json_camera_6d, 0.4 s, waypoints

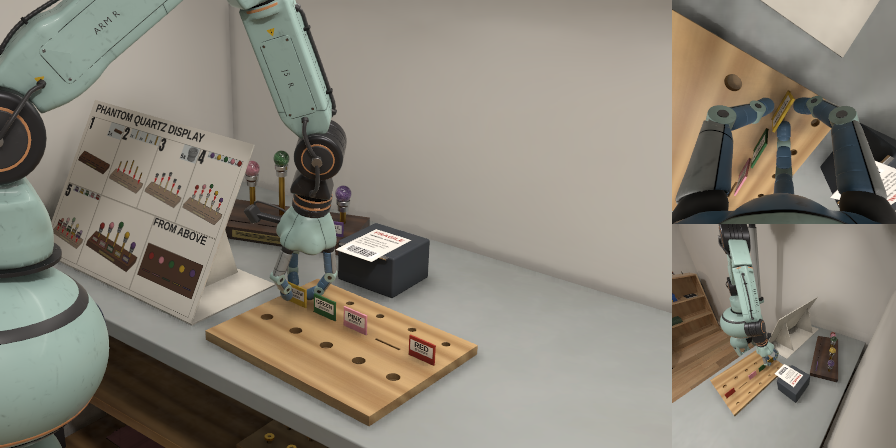R -62 103 1426, -16 85 50, 67 -28 69, 26, tips 0 -22 146, 19 11 147, -18 10 147. Base. Camera 683, 1 -92 -38
{"arm": {"position": [-0.062, 0.103, 1.426], "rotation": [-0.723, -0.446, 0.527, 0.672, -0.280, 0.685], "gripper": 0.026, "thumb": [0.000, -0.022, 0.146], "index": [0.019, 0.011, 0.147], "middle": [-0.018, 0.010, 0.147]}, "base": [0.000, 0.000, 0.000]}

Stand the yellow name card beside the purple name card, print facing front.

{"arm": {"position": [-0.062, 0.103, 1.426], "rotation": [-0.723, -0.446, 0.528, 0.672, -0.280, 0.685], "gripper": 0.013, "thumb": [0.000, -0.015, 0.146], "index": [0.013, 0.008, 0.147], "middle": [-0.011, 0.006, 0.147]}, "base": [0.000, 0.000, 0.000]}
